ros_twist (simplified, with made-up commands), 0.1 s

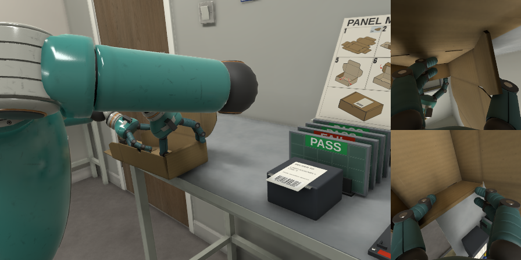R 475 -15 867, 55 -5 -83, 82 -16 55, 73, tips 0 -47 145, 12 43 146, -12 44 147. L 494 193 834, 40 -79 -45, 91 35 21, 72, tips 0 46 146, 12 -42 146, -12 -44 146. Base. Camera -35 -686 1192, 60 74 -31, 76 -65 -9

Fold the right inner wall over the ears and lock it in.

right_twist: {linear: {x: -0.005, y: 0.011, z: -0.029}, angular: {x: -0.07, y: 0.29, z: 0.03}}
right_gripper: {position: 0.059}
right_thumb: {thumb_x: 0.000, thumb_y: 0.000, thumb_z: 0.000}
right_index: {index_x: 0.000, index_y: 0.000, index_z: 0.000}
right_middle: {middle_x: 0.000, middle_y: 0.000, middle_z: 0.000}
left_twist: {linear: {x: 0.000, y: 0.000, z: 0.000}, angular: {x: 0.00, y: 0.00, z: 0.00}}
left_gripper: {position: 0.057}
left_thumb: {thumb_x: 0.000, thumb_y: 0.013, thumb_z: 0.000}
left_index: {index_x: 0.000, index_y: 0.000, index_z: 0.000}
left_middle: {middle_x: 0.000, middle_y: 0.000, middle_z: 0.000}
cmd_vel: {linear: {x: 0.000, y: 0.000}, angular: {z: 0.00}}
